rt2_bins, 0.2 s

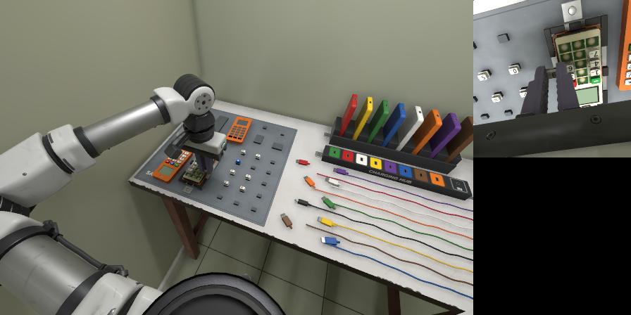R 638 -34 56, -1 0 -100, 60 80 -1, 11. Base. Camera 247 -20 513, 66 -17 -74, -25 -97 0

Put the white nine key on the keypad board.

0 132 138 123 128 128 128 235 128 128 128
